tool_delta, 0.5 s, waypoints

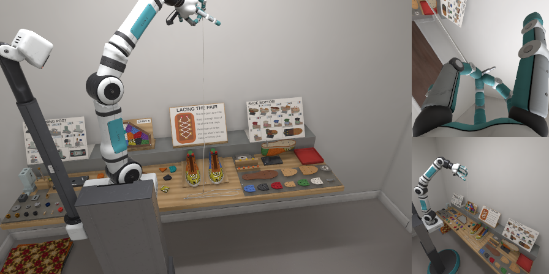R -27 153 1257, 53 45 72, 29 -89 35, 0, tips 0 -10 134, 102 -33 138, 7 8 133, -4 2 134, -102 -33 138. Base. Camera 1203, -3 53 85, 100 5 0

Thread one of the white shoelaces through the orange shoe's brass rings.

R500501500502500499499t500503497i500500500m497498497r502499498l500500500 B500500500
